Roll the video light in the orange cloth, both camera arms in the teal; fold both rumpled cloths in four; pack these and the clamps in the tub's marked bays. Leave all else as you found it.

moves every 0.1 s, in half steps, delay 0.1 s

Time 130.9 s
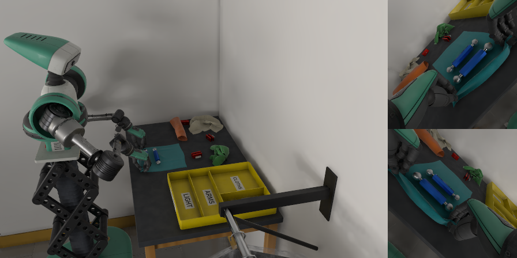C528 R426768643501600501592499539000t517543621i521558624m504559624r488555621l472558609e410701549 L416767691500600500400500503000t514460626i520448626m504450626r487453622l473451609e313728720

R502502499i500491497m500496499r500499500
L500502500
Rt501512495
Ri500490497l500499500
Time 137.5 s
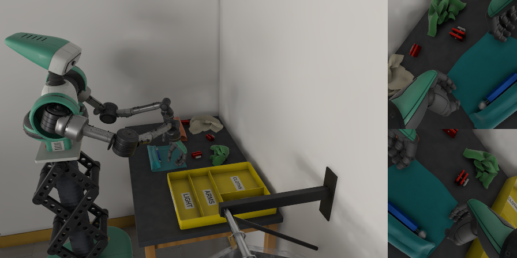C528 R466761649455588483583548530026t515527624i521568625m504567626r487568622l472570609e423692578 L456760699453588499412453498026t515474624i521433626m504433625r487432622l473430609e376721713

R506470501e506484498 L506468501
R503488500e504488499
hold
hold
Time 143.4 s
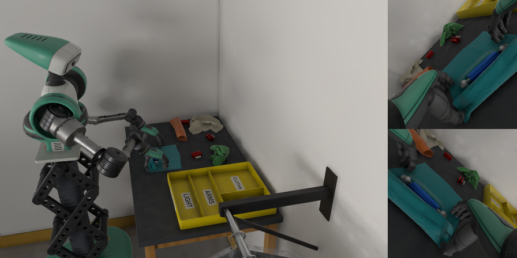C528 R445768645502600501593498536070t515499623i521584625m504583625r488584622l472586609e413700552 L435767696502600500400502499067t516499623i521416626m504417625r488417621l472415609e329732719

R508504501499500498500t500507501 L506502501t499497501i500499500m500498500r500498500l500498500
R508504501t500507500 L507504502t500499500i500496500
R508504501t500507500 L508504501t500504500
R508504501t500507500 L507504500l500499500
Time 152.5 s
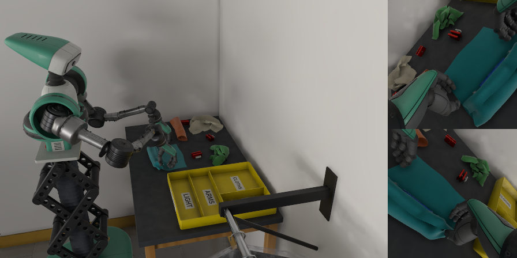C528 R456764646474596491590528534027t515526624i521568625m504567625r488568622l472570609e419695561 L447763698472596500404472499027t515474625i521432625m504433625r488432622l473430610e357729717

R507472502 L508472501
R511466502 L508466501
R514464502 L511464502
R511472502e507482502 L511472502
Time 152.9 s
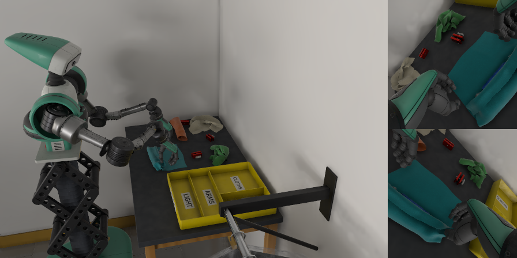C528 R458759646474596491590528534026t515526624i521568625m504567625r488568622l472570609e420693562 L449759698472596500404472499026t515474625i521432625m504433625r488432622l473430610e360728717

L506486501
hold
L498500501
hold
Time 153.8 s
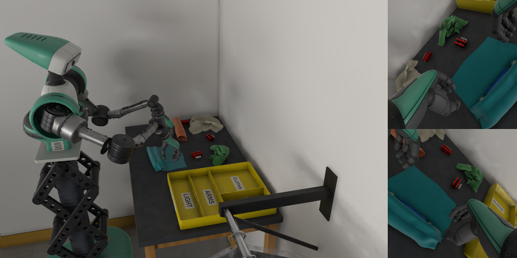C528 R461755647476597491590526536028t515526624i521568625m504568625r488568622l472570609e421691563 L452755699474597499403474499027t515475625i521432625m504432625r488431622l473430610e362727717

R543508520508482481500 L534510499500508480500
R539512518508484481500 L534512499499506478500
R536518518510486483500 L530522500500504480500
R531528514511488484500 L526528501500504483500
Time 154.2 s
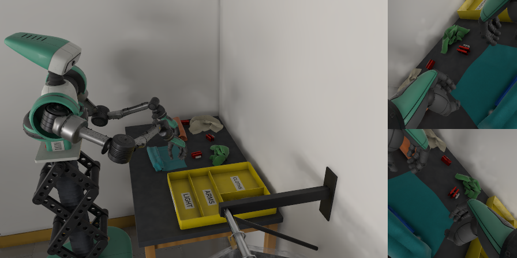C528 R471757651490599494587512548028t515525624i521568625m504568625r488569622l472570609e421692564 L460757698488599500401488505028t515475625i521432625m504432625r487431622l473430610e362727716

R523528510508492487500 L518528501499504486500
R514524505506494491500 L511524502499502488500
R506512505 L506514501
hold
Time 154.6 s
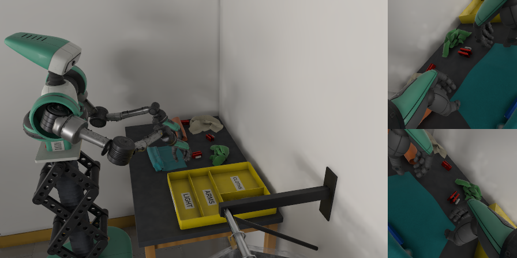C528 R476762654499600499584501554028t515525624i521568625m504568625r488569622l472570609e420695566 L464762698498600500400498507028t515475625i521432625m504432625r488431622l473430610e359728716

hold
R499500498
hold
R499504498 L498504501
R497512500 L496512501
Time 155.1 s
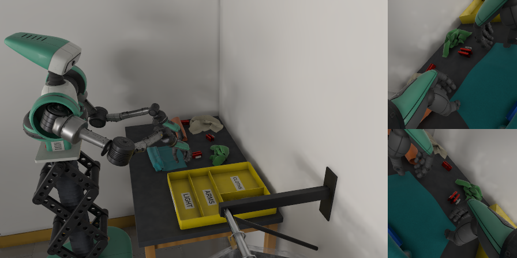C528 R476763654500600500584501554028t515525624i521568625m504568625r488569622l472570609e420695566 L465763698499600500400499507028t515475625i521432625m504432625r488431622l473430610e359729715

R496518498502502499500 L493518500
R496520498 L492520499502502499500
R496516498e500502500 L493516498
L496508498
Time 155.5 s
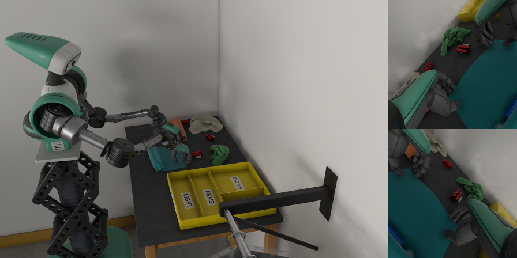C528 R476767654500600500584500554028t515525624i521568625m504568625r488569622l472570609e419697566 L463767698500600500400500508028t515475625i521432625m504432625r487431622l473430610e358729715

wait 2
L500500500
R502502499 L500502500
R500504500 L500504500
R500506500 L500506500
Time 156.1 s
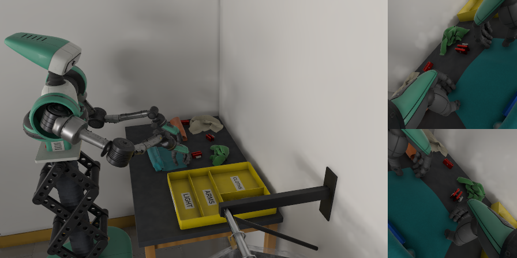C528 R476767654500600500584500554028t515525624i521568625m504568625r488569622l472570609e419697566 L463767698500600500400500508028t515475625i521432625m504432625r488431622l473430610e357730715

L500506500
R500508500 L500508500
hold
Lt500500499
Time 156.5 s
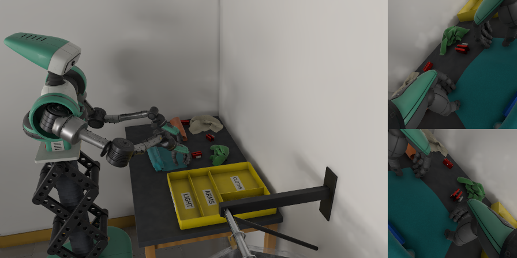C528 R476767654500600500584499554028t515525624i521568625m504568625r488569622l472570609e419697566 L463768698501600500400501508028t515475625i521432625m504432625r488431622l473430610e357730715

hold
Rm500501501
Ri500500501
hold
Rt500505500i500496500m500495500r500494500l500495500 Lt500496500i500504500m500504500r500505500l500505500
R499506498i500494500 L497508500
Ri500494500m500495500r500494500l500495500 Li500504500m500504500r500505500l500505500
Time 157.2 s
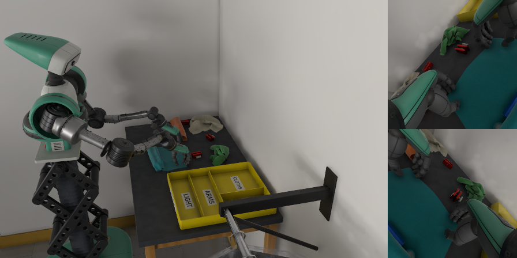C528 R476767654501600501584499554024t515527624i521566626m504565625r488565622l472568609e419697566 L463768698501600500400501508024t515473624i521434625m504434625r487434622l473432610e357730715

R499508498t500504500i500494500m500495500r500494500l501495500 Lt500497500i500504500m500504500r500505500l500506500
R499508498t500504500i500494500m500495500r500494500l501495500 L498506501i500504500m500504500r500505500l500506500
Rt500504500i500493500m500495500r500494500l500495500 Lt500497500i500504500m500504500r500505500l500506500
Rt500504500i500493499m500495500r500494500l500495500 Lt500497500i500505500m500505500r500505500l500506500
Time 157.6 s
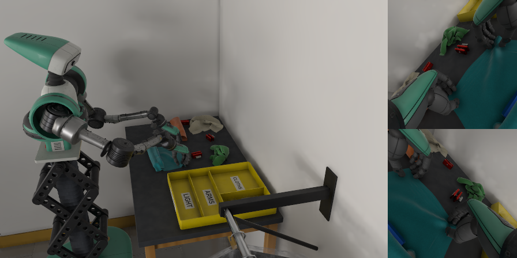C528 R476767654501600501584499554012t515532624i521559626m504559625r488558622l473561609e419697566 L463768698501600500400501508016t515470624i521437625m504439625r487440622l473439610e357730715

Rt500504500i500492499m500495500r500494500l500495500 L497508502t500497500i500505500m500505500r500505500l500506500
Rt500505500i500493499m500495500r500494499l500495500 L497508502t500497500i500505500m500505500r500505500l500506499
Rt500505500i500494499m500495500r500494499l500495500 Lt500496500i500506500m500505500r500505500l500506499
Rt500505500i500494499m500495500l500495500 Li500506499m500505500r500506500l500505500
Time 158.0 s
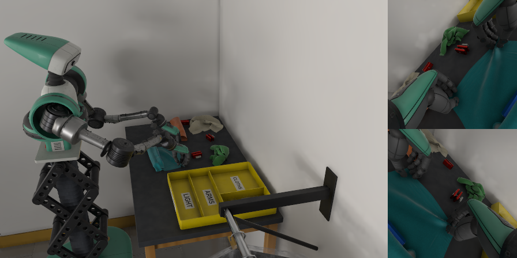C528 R476767654501600501584499554001t515536625i521552626m504553625r488550622l472555609e419697566 L463768698501600500400501508008t515466624i521442626m504445625r487446622l473447609e357730715

Rt500506500m500495500l500495500 Lt500496500i500507499m500505500r500506500
R500508497t500503499i499498499m500499499 Lt500496500i500507499m500505500
R500508497t500512496i499493497m500496498 L500506503t500496500m500505500
Rt501519493i498489496m500494497 Lt500496500i499506499m500503500
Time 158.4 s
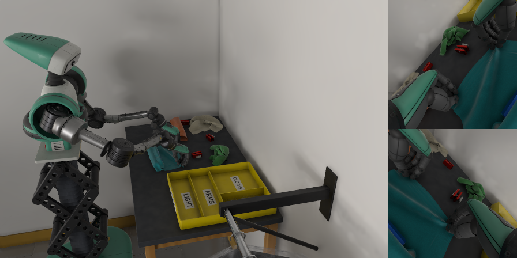C528 R476767654501600501584499554000t516537626i522551626m504551626r488547621l472550609e419697566 L463768698501600500400501508000t515462624i522447626m504451625r487452622l473451610e357730715

R500506497t502523491i498487495m500493497 L498508501t500496500
Rt502522492 Lt499495500
Lt500494500
Lt500493500i500503499
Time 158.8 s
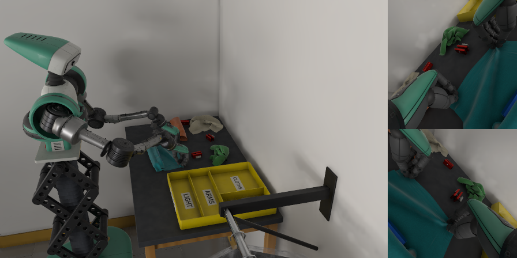C528 R475767654500600501584499554000t515538625i520551626m503550625r488547621l472549609e419697566 L463768698501600500400501508000t515460625i521450626m504453626r487453622l473451610e357730715

R502508496 L500508503t500494499i500502499
Lt501490496i499507498m501503499
L500508503t501481493i498512495m501505497
L500506503t502477491i498514494m501506496
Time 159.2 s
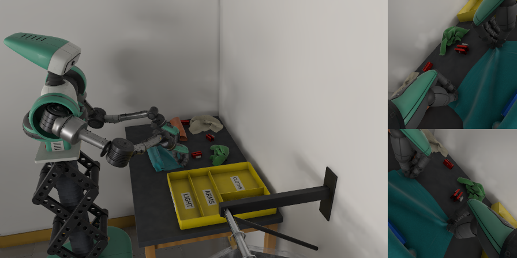C528 R475767654501600501584499554000t515538625i520551626m503550625r488547621l472549609e419697566 L463768698500600500400500508000t515457625i521449626m504453626r487453622l473451610e357730715

Lm500505497
L500506503
hold
R500508497 L498508504m501504498
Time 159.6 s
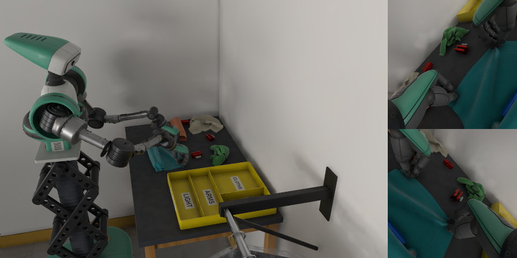C528 R475767654500600501584499554000t515538625i520551626m503550625r488547621l472549609e419697566 L463768698500600500400500508000t514456625i519448626m503454625r487453622l473451610e357730715

hold
R499508496
hold
L498508504t503480492
R499510496
L496508505
R498508494
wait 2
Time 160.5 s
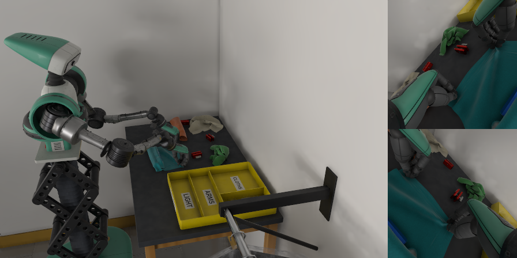C528 R475767654501600501584499554000t515539625i520551626m503550625r488547621l472549609e419697566 L463768698501600500400501508000t514456625i518448626m504454625r487453622l473451610e356730715

R499510496 L495508504
hold
hold
R498508494
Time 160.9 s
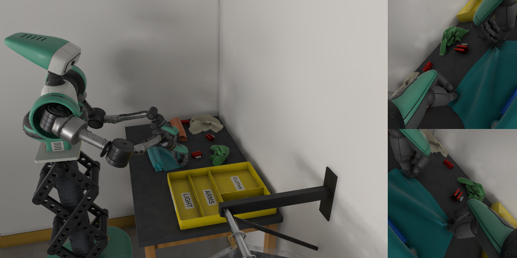C528 R475767654501600501584499554000t515539625i520551626m503550625r488547621l472549609e419697565 L462768698501600500400501508000t514456625i518448626m504454625r487453622l473451610e356730715

hold
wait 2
Lt503483494i501514495m501502499r500498500l499498500
L500508503t502498498i502502499m499490501r499489501l498492501
L501508502500500500500t501515500i501487500m500484501r499480500l498482501
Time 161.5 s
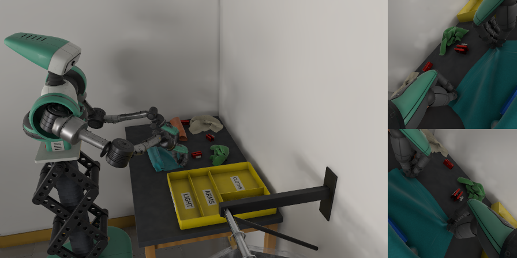C528 R475767654501600501584499554000t515539625i520551626m503550625r488547621l472549609e419697565 L462768698501600500400501508000t514456625i519448626m504454625r487453622l473451609e356730715

Lt501518500i501482500m499476503r500480500l500480500
L500508500502500499500t501519500i501479499m500484500r501487499l501487499
L502508499t500513499i501482498m501487499l501493499
R500508497 Lt500510499i501488498m501490499l501497499
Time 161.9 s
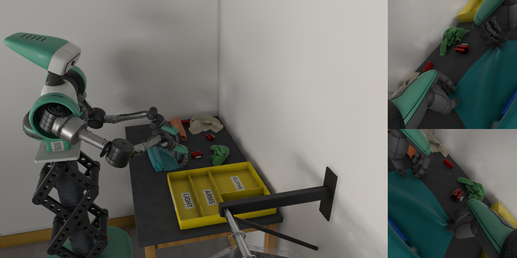C528 R475767654501600501584499554000t515539625i520551626m503550625r488547621l472549609e419697565 L463768698502600500400502508021t515470624i521434625m504435626r487431622l472430610e356730715

L503506500t500509500r500499500
Lt500507501i500502501m500501501
Li499506502
L500506500t500504501i499506501m499503500
